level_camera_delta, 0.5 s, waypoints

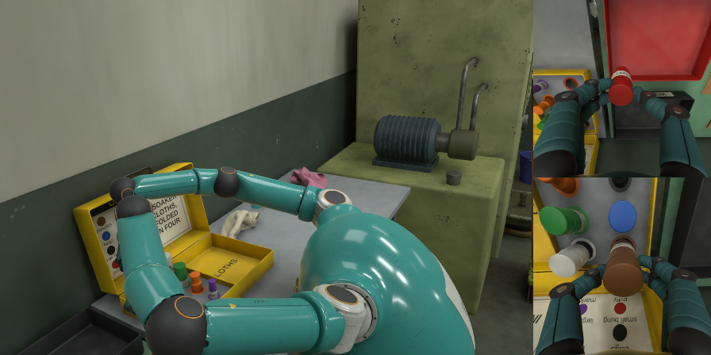R -404 652 1021, 0 100 0, -53 0 -85, 38, tips 0 -27 145, 12 29 147, -12 26 146. L -284 588 743, -1 100 0, -58 0 -81, 25, tips 0 21 145, 12 -20 146, -12 -21 147. Base. Camera 1643, -2 37 93, 100 6 0

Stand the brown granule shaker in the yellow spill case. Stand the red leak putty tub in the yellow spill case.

R500506500500500500485t500517495i500486496m500488497 L500500500500500500485t500485495i500513496m500514496 B500500500
